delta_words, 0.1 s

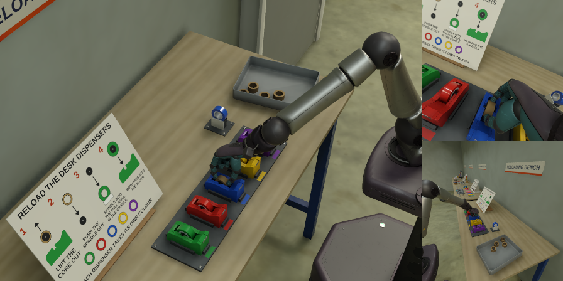R 36 1386 1197, -18 95 -25, -86 -3 50, 17, tips 15 24 124, 15 69 125, 6 44 67, -10 40 59, -21 40 54. Base. Camera 1440, 0 72 70, 100 0 0

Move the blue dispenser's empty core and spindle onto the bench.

R right 1 up 11 close 15t501510498i501489498m500500498r500501498l500501498 B500500500
